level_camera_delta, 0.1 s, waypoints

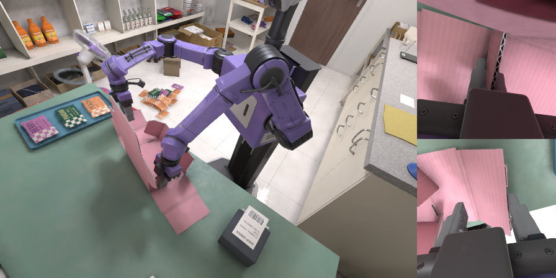R -281 633 664, 11 98 -14, -60 18 78, 60. L -83 684 365, -21 96 -19, -68 0 74, 6. Base. Camera 1502, 10 74 66, 99 -14 0

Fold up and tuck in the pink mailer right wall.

R488544516495500495499 L500510501500500500494 B500500500
